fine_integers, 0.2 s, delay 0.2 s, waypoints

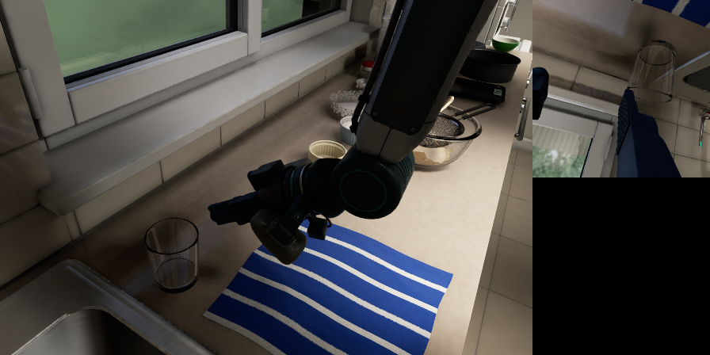R 685 41 1037, 82 5 -57, -7 100 -1, 80. Camera 398 392 1407, 43 -71 -56, -84 -54 4
68465,4116,103665,-805,21793,235,8008

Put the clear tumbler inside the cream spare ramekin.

66917,9448,103713,-1661,21671,764,8566
